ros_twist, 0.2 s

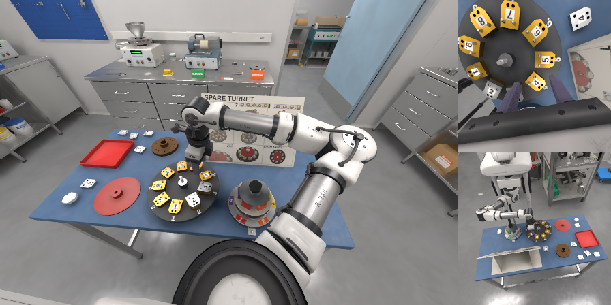R 594 170 112, 0 10 -99, 100 -6 -1, 58. Base. Head 8 46. Camera 250 11 554, 69 10 -72, 14 -99 0

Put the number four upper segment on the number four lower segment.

twist: {linear: {x: 0.124, y: 0.248, z: -0.007}, angular: {x: -0.11, y: 0.01, z: 0.18}}
gripper: {position: 0.058}
cmd_vel: {linear: {x: 0.000, y: 0.000}, angular: {z: 0.00}}
head: {pan: 0.00, tilt: 0.00}
